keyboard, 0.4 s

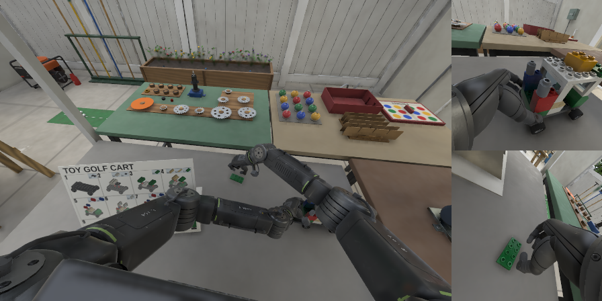R 55 631 427, 0 100 -1, -90 1 44, 12, tips 14 22 91, 14 57 91, 6 36 62, -8 34 55, -18 33 50. L 309 627 238, 76 64 -12, -16 0 -99, 41, tips 13 -3 105, 13 -74 106, 6 -38 53, -9 -36 47, -18 -35 43. Base. Head 10 48. Camera 1431, 0 75 67, 100 0 0

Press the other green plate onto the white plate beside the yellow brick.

R> a2 f24 s6 L> x15
